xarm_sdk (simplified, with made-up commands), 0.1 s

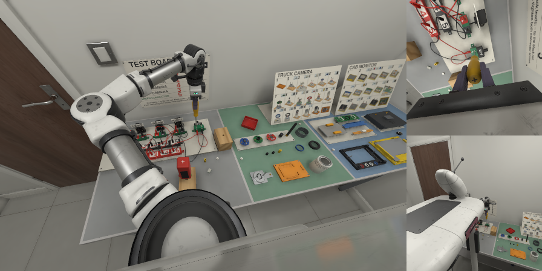R 777 -81 206, 1 4 -100, 100 -8 1, 27. Base. Head -11 52. Camera 243 -15 653, 60 -12 -79, -20 -98 0
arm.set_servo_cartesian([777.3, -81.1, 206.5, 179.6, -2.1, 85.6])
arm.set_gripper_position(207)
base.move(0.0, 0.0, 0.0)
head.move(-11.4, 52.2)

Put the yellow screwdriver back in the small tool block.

arm.set_servo_cartesian([777.3, -81.1, 211.1, 179.6, -2.1, 86.7])
arm.set_gripper_position(2)
base.move(0.2, 0.0, 0.0)
head.move(-11.3, 52.2)
